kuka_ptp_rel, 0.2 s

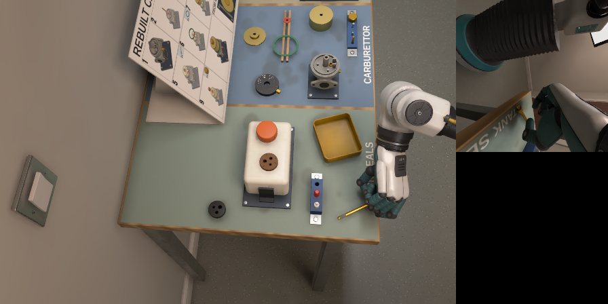R joints 26 68 84 117 -102 -129, 441 -445 878, 50 33 -80, -56 83 0, 11, tips 18 29 107, 17 66 108, 6 43 75, -10 40 66, -22 39 60. Torso joints 242. Base. Camera 546 -106 1815, 19 -39 -90, -97 -21 -12

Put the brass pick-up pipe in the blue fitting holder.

PTP_REL {A1 -2.47, A2 0.75, A3 -0.13, A4 0.63, A5 1.72, A6 -1.70}
GRIP(10.5)
